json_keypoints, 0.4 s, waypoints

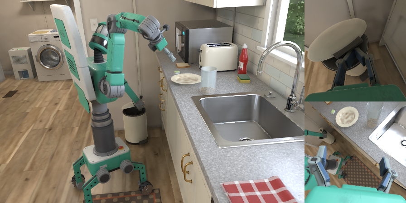R 231 -514 1202, 58 36 -73, 17 -93 -32, 116. L 526 452 441, 39 77 -51, 89 -45 0, 0. Base. Camera -443 -1606 1525, 43 80 -42, 87 -49 -4
{"right": {"points": [161.3, -556.8, 1289.7, 219.6, -450.8, 1223.6, 242.3, -577.6, 1180.1]}, "left": {"points": [479.7, 359.9, 501.4, 535.3, 447.7, 440.6, 517.5, 456.7, 440.5]}, "base": [0.0, 0.0, 0.000]}

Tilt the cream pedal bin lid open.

{"right": {"points": [161.0, -556.7, 1289.9, 219.4, -450.9, 1223.5, 242.0, -577.8, 1180.2]}, "left": {"points": [477.8, 416.0, 581.1, 533.1, 504.4, 520.9, 515.1, 513.4, 520.9]}, "base": [0.0, 0.1, 0.000]}
